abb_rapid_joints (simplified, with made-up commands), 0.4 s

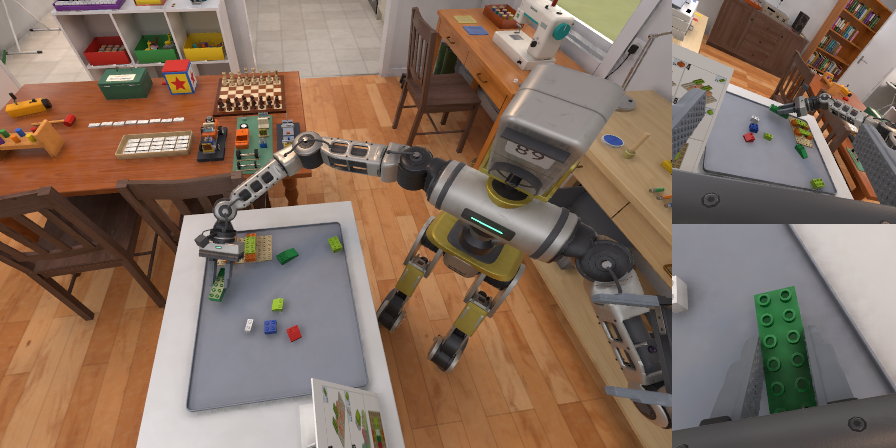R joints 77 75 -94 62 -43 46 -65, 538 -515 57, 62 34 -71, 49 -87 0, 30. L joints 37 48 27 131 -68 78 20, 329 213 431, 49 -87 -7, -81 -49 32, 110. Torso joints 354. Base. Camera 676 -11 869, -49 -36 -79, -61 79 2
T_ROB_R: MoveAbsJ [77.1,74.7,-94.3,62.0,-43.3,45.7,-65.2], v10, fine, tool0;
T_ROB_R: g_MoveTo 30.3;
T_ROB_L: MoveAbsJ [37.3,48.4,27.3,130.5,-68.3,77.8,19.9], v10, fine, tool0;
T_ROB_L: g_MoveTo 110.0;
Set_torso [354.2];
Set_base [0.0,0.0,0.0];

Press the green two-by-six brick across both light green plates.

T_ROB_R: MoveAbsJ [83.0,85.8,-98.4,81.1,-66.2,33.0,-30.8], v200, fine, tool0;
T_ROB_R: g_MoveTo 20.5;
Set_base [-0.1,0.0,0.0];
